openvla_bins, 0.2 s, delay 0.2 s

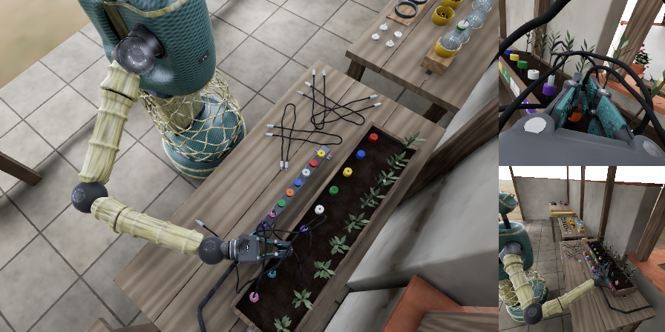R 114 256 937, 100 -3 -4, 1 91 -41, 11. Camera 1100, -5 -41 -91

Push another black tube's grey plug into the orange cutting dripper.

128 125 124 128 128 128 1
